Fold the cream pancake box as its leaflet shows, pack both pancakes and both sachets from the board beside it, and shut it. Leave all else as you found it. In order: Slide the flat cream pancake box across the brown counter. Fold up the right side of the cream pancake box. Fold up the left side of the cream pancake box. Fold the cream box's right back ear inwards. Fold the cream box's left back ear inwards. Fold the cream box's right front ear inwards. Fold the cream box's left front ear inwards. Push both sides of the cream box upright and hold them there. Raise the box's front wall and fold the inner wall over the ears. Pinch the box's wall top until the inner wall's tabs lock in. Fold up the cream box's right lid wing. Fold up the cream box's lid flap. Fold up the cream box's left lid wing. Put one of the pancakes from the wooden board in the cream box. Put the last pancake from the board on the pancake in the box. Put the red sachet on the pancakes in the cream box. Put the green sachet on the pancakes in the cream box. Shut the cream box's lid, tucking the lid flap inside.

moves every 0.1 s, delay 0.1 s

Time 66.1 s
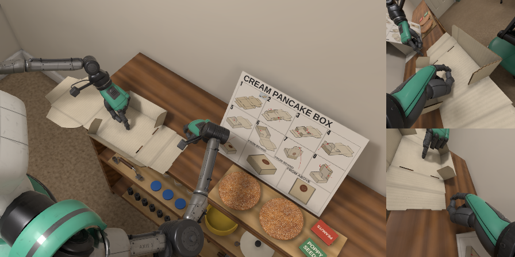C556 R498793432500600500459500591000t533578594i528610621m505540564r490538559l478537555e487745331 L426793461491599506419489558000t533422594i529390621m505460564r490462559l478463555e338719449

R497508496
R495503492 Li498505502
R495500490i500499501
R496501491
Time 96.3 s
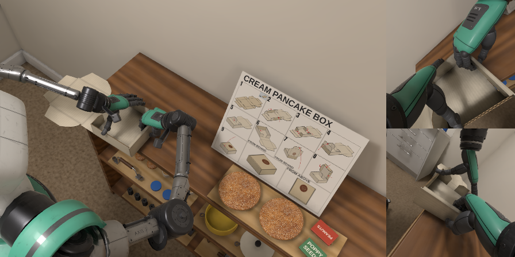C556 R457790443481597513420477555006t516538622i521558624m504560624r488562621l472562610e481745343 L433787451495600494437493423096t514537605i528356596m505346602r482354595l469375584e338713450

R501497500503500504500t501512496i500490496m500497499l501496499
R501498500502500503500t501514495i499489496m500496499
R500498500501500502500t502515494i499488496r500499500
Rt502517494
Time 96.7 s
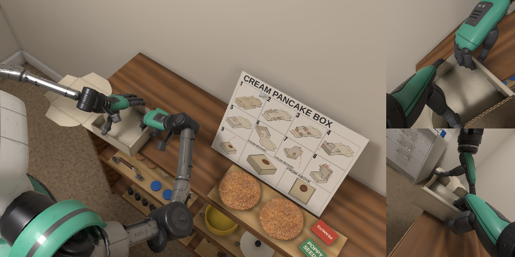C556 R457790443477596516421472554005t515538623i520557625m504558624r488561621l472561610e481746342 L433787451496600495437493423096t514537605i528356596m505346602r482354595l469375584e338713450

Rt502519493i500487495m500496498
Rt502520492r500499500
Rt502521491i499486494m500495498
Rt503522491i499485494r500499500
R500499501500501499500t503523490m501494498r500498500l501496499 L499500501i499500500r500501501
R500500501498501497500t502520492i499487495m501496498r500499500 L499490500t501500500i500500501r500500499
R499501501496500495500t501516494i499490496 L499476500t499500500i500499499m500499499r500499499
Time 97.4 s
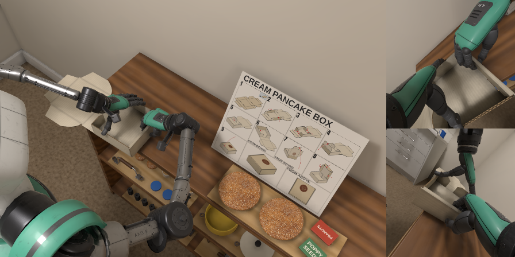C556 R457790443478596515421473555004t516538623i522556625m504558624r488559621l473561609e481745343 L433786451496600495437493423096t514537605i528356596m505346602r482354595l469375584e338713450

R498502501496500494500t501513496i499491497m500497499l500497499 L497462499t499500499i500499498m500498498r500498497e493483501
R498503500496500493500t500510497i500491497m500498499 L491462497501504499500t500500501i497506504m500509505r502501500
R499503500496500493500t500509497 L483474495502511498500i495508506m499517508r504506504
R499504500496500495500t500508497l500501500 L476487494503516497500i495508506m499514504r504509507
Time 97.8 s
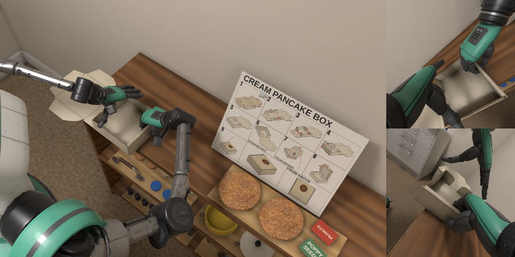C556 R457790443487599509419484556005t516538623i521558625m504558624r488559621l473558609e481743345 L430772450497600496433495426096t514537606i526359600m505351606r483354594l469375584e330707449

Rt499507498m500499500 L473492493503518496500t501500500i497507505m499507498r503511508
Rt499507498i499492497 L471494492503518496500i498506504m500504499r502509506
Rt499507498 L471494492503518496500m500506500r501506504
Rl500501500 L478495494503514497500m500506501
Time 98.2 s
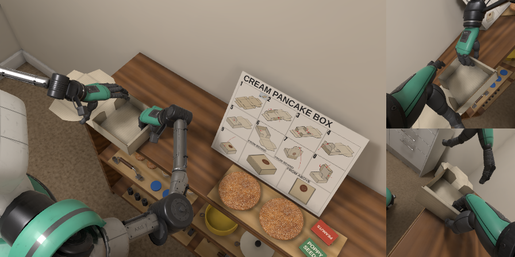C556 R457790443490599507418488556005t516537624i521557625m504558624r488559621l473559609e481742346 L418769447502600501416503446096t515537606i522369606m504364607r487367603l469375584e311706442

Ri500493498 L490498497m500504501
Rt500506498 Lr500501500
hold
Rl500501500 L500500501
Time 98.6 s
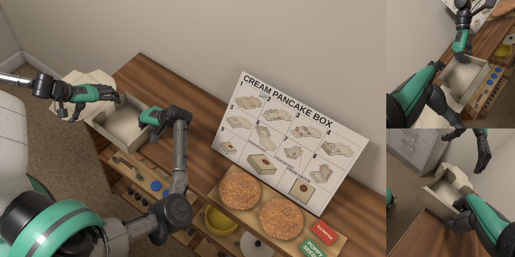C556 R457790443490599507418488556005t516537624i521557625m504558624r488559621l473560609e481742346 L414768446505600503412506454096t515537606i521370607m504369608r488369604l469375584e307705440

Rt499506498 Lt500499501i500502502
Lt500495506i500507507m500504504r500501502
Lt500488511i500517513m500509508r500507507l500503504
Lt500481514i500520514m500519514r500513511l501509511
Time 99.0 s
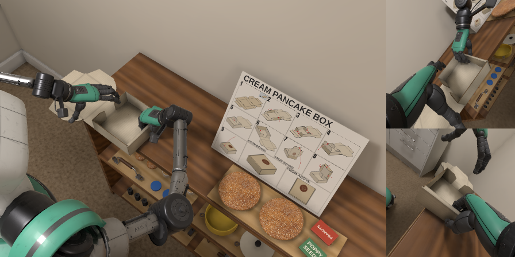C556 R457790443490599507418488556005t516537623i521557625m504558624r488559621l473561609e481742346 L414768446505600503412506453096t515533610i521374611m504371610r488370605l469375584e307705440

Lt500482511i500516510m500519513r500515511l501513513
Lt500487506i500510505r500516510l502515513
Lm500507503r500512507
Lm500503501l501506504
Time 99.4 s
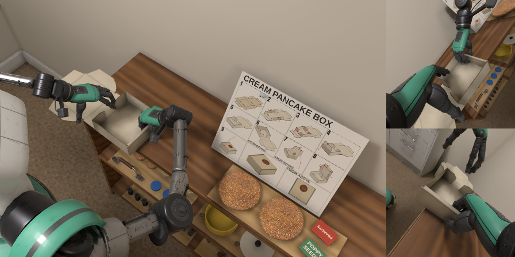C556 R457790443490599507418488556005t516537623i521557625m504558624r488559621l473561609e481742346 L414768446505600503412505453096t515513623i521393624m504391625r488388619l471391599e307705440

Lr500503501l501503502
L504501497500505500500
L510503492500512499500
L515505488500517499500
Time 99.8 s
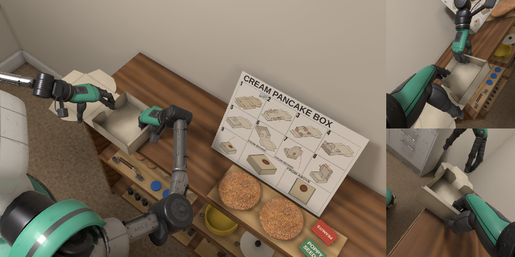C556 R457790443490599507418488556005t516537623i521557625m504558624r488559621l473561609e481742346 L415768445505600503409506458096t515512623i521394624m504394625r488393622l472395602e308706441

L516505487500519499500
L516505487500519498500
L516505488500518498500e514498507
L516505488500518498500e517496508
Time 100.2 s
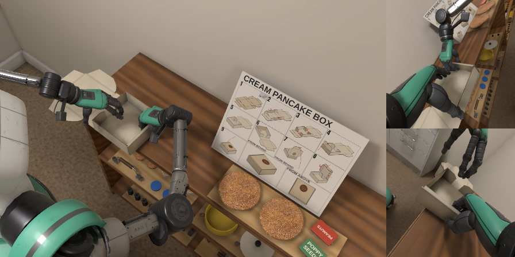C556 R457790443490599507418488556005t516537623i521557625m504558624r488559621l473561609e481742346 L422770439508600501401508485096t515512623i521395624m504394625r488393622l472395602e313706444

L517505488501519498500e517498508
L515508488501517499500
L514512489500513499500
L511515491500508499500
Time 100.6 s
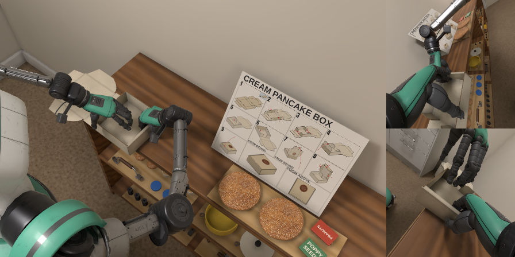C556 R457790443490599507418488556005t516537623i521557625m504558624r488559621l473561609e481742346 L429774434510600499401510511096t515512623i521395624m504394625r488393622l472395602e321706447

Rm500498498l500501500 L507517494
L504515497
L502511500
L500509500
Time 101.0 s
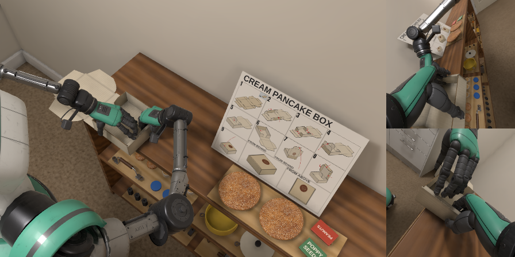C556 R457790443490599507418488556005t516537623i521557625m504557623r488559621l473561609e481742346 L432780431510599499402510515096t515512623i521395624m504394625r488393622l472395602e324709448

L498510501
L496512502
L496514503m500504502
L496516503m499507502
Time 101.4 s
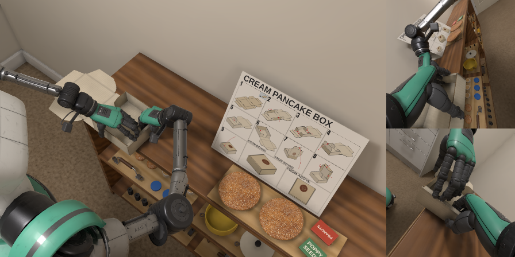C556 R456790443490599507418488556005t515537623i521557626m504558623r488559621l473562609e481742346 L432782432513599499402513516096t515512623i521394624m505389623r488393622l472395602e324710447

L496518504m499509503
L495518504i499503501m499511504
Lm498513505
L496516503i498506502m498515505
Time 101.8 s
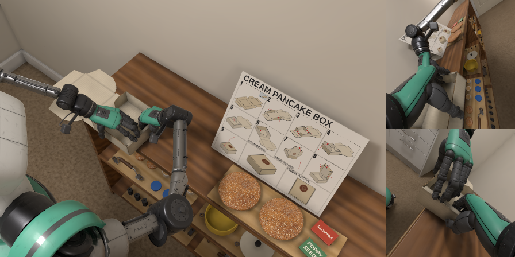C556 R456790443490599507418488556005t515537623i521557626m504558623r488559621l473562609e481742346 L431784432517599499403517516096t515512623i522390623m505385622r488393622l472395602e322711447

Lm498517505
Li498507503m498519505
Li498508503m498520505
Lm498521505
L497512503i499508503m498522505
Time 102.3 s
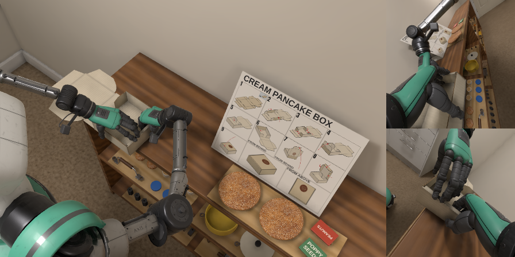C556 R456790443490599507418488556005t515537623i521557626m504558623r488559621l473562609e481742346 L432783432518598499403518516096t515512623i521392623m504387623r488393622l472395602e322711447

L498506502m498523505
Rt501505499i500492497m500498500l500501500 L499499501i499508503m499523505
L498494501m499523504
L497494502
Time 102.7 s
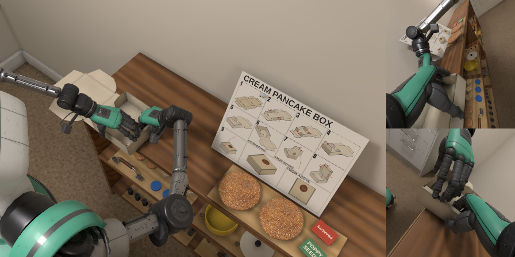C556 R456790443489599507418487556005t516538623i521558626m504558624r488559621l473562609e481743346 L432782431514599499402514516096t515512623i520399626m504394626r488393622l472395602e323710447

R502503499500500499500 L496497502i500495499
Rt496504499i499491497m500501501l499501500 L497501502i501492498m500508500
L497505503m500505499
L496509503i501497499m500503499
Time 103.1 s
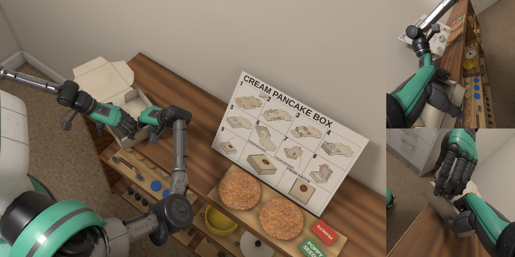C556 R456790443490599507418488556005t518538624i521560626m504557624r488559621l473563609e481743346 L431780432512599499402512516096t515512623i521396625m503404628r488393622l472395602e323709447

L496513503m500501499
L496516504m499501500e503500501
L495518504m499500501e503501501
Re502498500 L495521505m498500502
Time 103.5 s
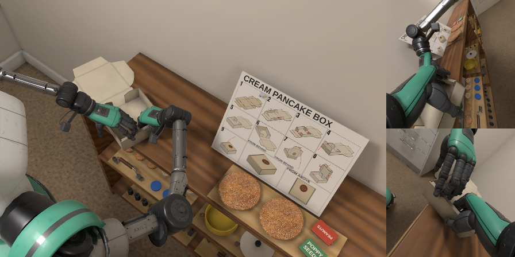C556 R456790443490599507418488556006t517538624i521560626m504557625r488559621l472563609e481742346 L431782432514599499402514516096t515512623i521396625m505400625r488393622l472395602e322709447

L495524505m498500502
L496524505m497501503
Rt496505498i500489496 Lm496503504
Lm495505505
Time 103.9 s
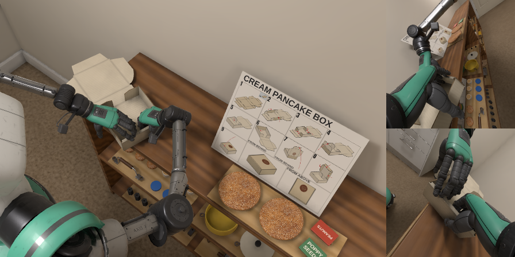C556 R456790443491599507418488556007t517537624i521559626m504557625r488559621l472563609e482742346 L430783432518598499403518517096t515512623i521396625m507392622r488391621l472395602e321710446

Ri500491497 L500512503m495512505
Lm494512504r502496499
Li499500500m494513503r503495499
Rt496514494i499485494m500497498 L499502502m494515503
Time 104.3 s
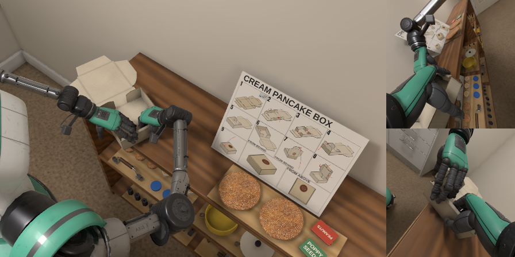C556 R456790443490599507418488557006t517537624i521559626m504557625r488559621l472563609e482742346 L430788433513599499402513516096t515512623i522394624m506388625r485396622l472395602e323711447

Rt499526488i499478491m500494497r500498499l500499500 L500499501i499500500m494516502r504494498
Rt499530485i499476489m500493497r500497499 L503494499m494517502
L505488497i499500500m494518502r505492498
Rt495530485m500498499l500499500 L507482496m494517501r505490497
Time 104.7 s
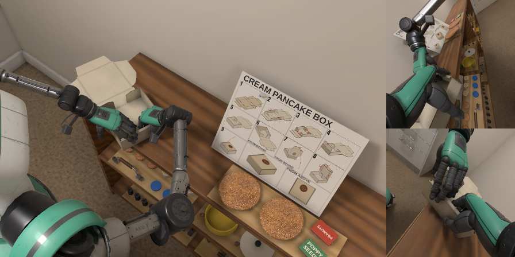C556 R457790444490599507419488557003t521538623i526559626m504553622r488557620l472563609e482742346 L430787433511599499402511516096t515512623i521394624m506390626r485399623l472395602e324711447

Rt497528486i500474488m501496498r500499500 L507479493r505487496
L506476494i501500500r508484495
Rt502530483i502478490l500499500 L503474497m496514500r509482494l501500500
L500475499r510480493
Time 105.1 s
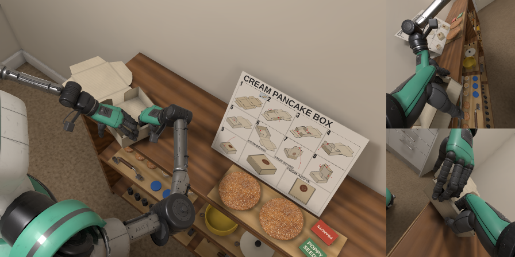C556 R457789443490599507418487556002t518540623i519558625m505555623r488556620l472562609e482741346 L432780431508600498401508514096t515512623i521394624m504393626r483402624l471396602e325708448

L499479500m496514499r510479493
L497490502m500495499r501499500
L498497501m501489500r499508503
Lm502489500r498509503
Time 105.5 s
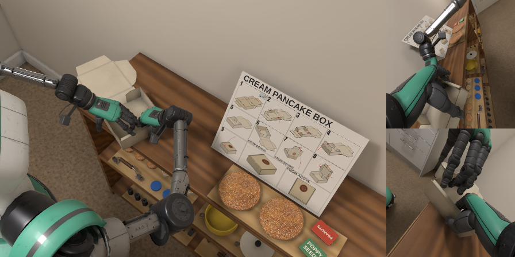C556 R457791443490599507418488556001t519542622i516559625m504556623r488556620l472561609e482742346 L431773432510599499402510515096t515512623i521395624m501403626r490384619l472396602e322706447

Rt501528485m500493497r500499500l500499500 Lm502494499r498507502
hold
Lm501499500
hold
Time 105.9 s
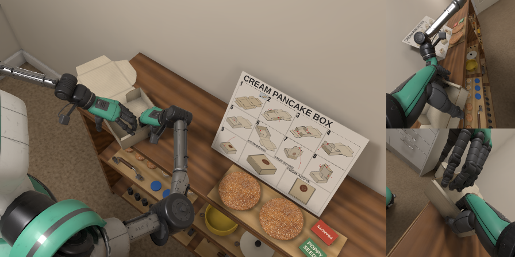C556 R457791443490599507418488556001t519542622i516559625m504556623r488555620l472560609e482742346 L431773432510599499402510515096t515512623i521395624m504394626r487393621l472396602e322706447

hold
hold
hold
L501500501
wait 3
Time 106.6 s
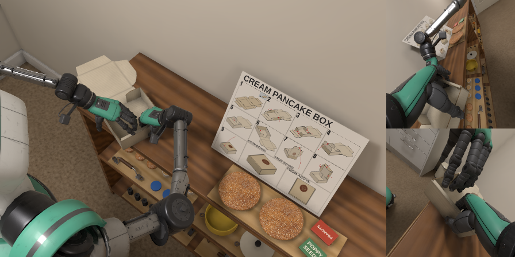C556 R457791443490599507418488556001t519542622i517560626m504556623r488554620l472560609e482742346 L432773432510599499402510515096t515512623i521395624m504394626r487393621l472396602e322706447

Rt500528485i504476490r500499500l500499500
hold
hold
hold
hold
hold
hold
hold
Rt499527486r500499500
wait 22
Rt498526486i502475489r500499500
hold
hold
hold
hold
hold
hold
hold
hold
hold
hold
hold
hold
Rt497523489i501477490 L485505511
Rt495517493i502481492m501495498 L472511522
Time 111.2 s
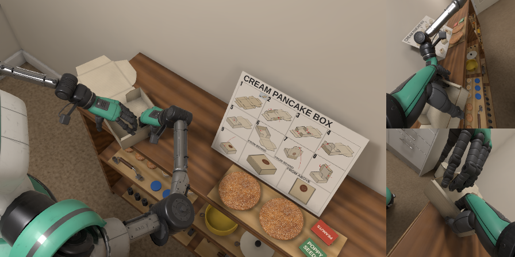C556 R457791443490599507418488557002t519541622i519560626m504556623r488552620l473559609e482742346 L431773432510599499402510515096t515512623i521395624m504394626r487393621l472396602e320707446

Rt493513495i498483493m501497499r500501501 L475519519
Rt492513495i493487494m500498498r501498499 L486525510e494504497
Rt494511496i497489496m500498499 L495526504e503504501
Rt496509497i499490497 L501520502
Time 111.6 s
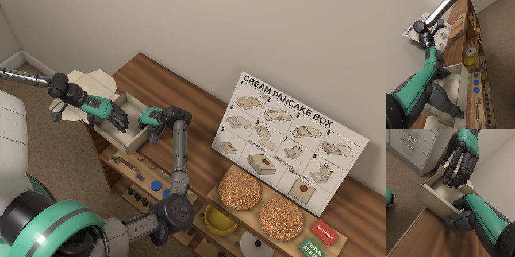C556 R456791443490599507418488556004t517539623i520558625m504557624r488556621l473559609e482742346 L422782439510599499402510515096t515512623i521395624m504394626r487393621l472396602e316708444

Rt497507497i500491497l500501500 L504512498
Rt497506498r500497499 L507503495
Ri499492497m500498499 L509500493
Rt497506498r500498499 L510499492
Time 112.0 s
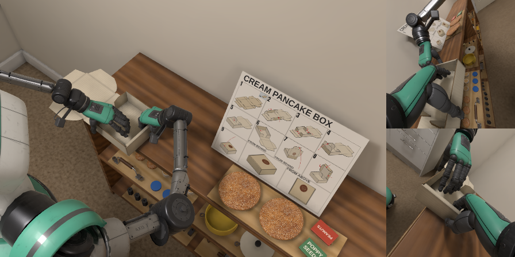C556 R456791443490599507418488556005t517538623i521558626m505557624r488556621l473560609e482742346 L424786438510599499402510515096t515512623i521395624m504394626r487393621l472396602e319710446

Rt498506498i500493497 L510500492
Ri500494498 L509500492
L507500494
Rm500499500 L506499495
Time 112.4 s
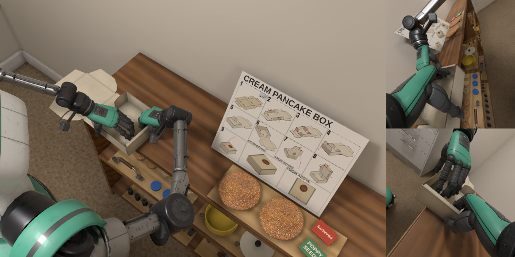C556 R457791443490599507418488556005t517538623i521558625m504557624r487556621l473560609e482742346 L428786435510599499402510515096t515512623i521395624m504394626r487393621l472396602e321710447

Rt499506499 L505499497
L503499498
R500503500t500507498i500495498 L500498500i500497499
R499504500 L498494502i501496499
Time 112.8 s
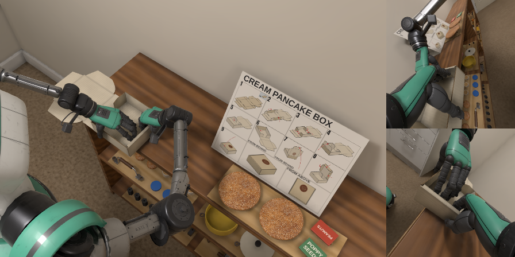C556 R457791443490599507418488556005t516537624i520557625m504557624r487556621l473560609e482742346 L430786433510599499402510515096t515512623i521397625m504394626r487393621l472396602e323711447

L496485503
L495477504
L497473503i500499500
Rt501507498l500501500 L499474501e496487499
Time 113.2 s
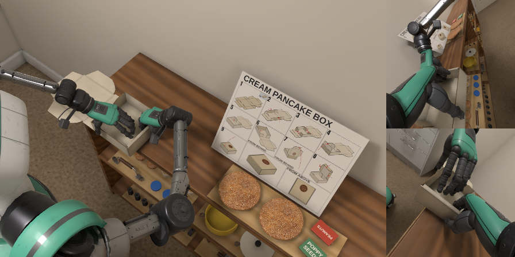C556 R457791443490599507418488556005t516537624i521557625m504557624r487556621l473560609e482742346 L428780434511599499402511515096t515512623i522395624m504394626r487393621l472396602e320709446

L500483500e499490500
Le500497500
hold
Rt502508498i500496499l500501500
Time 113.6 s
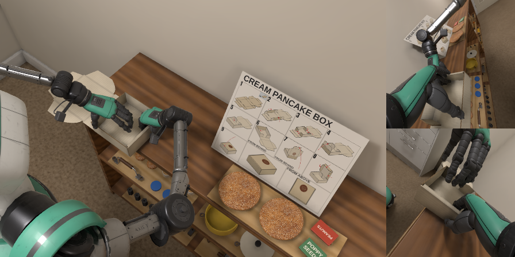C556 R457791443490599507418488556005t517537624i521557625m504557624r487556621l473561609e482742346 L428773435510599499402510515096t515512623i521394624m504394626r487393621l472396602e319705446

hold
hold
Rr501497499
Rt502508497m500499499
hold
hold
hold
hold
hold
hold
hold
hold
hold
hold
hold
hold
hold
hold
hold
hold
Rt503508498m500499500
hold
hold
hold
hold
hold
hold
hold
Rt503509497
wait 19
L506505493i500503501
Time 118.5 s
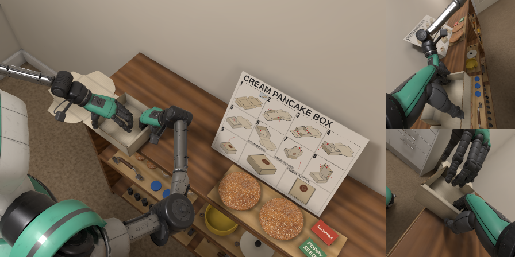C556 R457791443490599507418488556005t518537623i521557625m504557624r488556621l473562609e482742346 L428773435510599499402510515096t515512623i521394624m504394626r487393621l472396602e319705446

L511511487500499500500
L509515490
L504514496i500502500
L500512499
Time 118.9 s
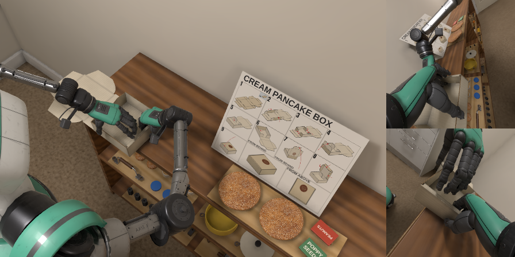C556 R457791443490599507418488556005t518537623i521557625m504557624r488556621l473562609e482742346 L431778431510599499402510514096t515512623i521397625m504394626r487393621l472396602e323707447

L499509501i500502500
L499508501i500503501
L498510502
L497513503i500503500
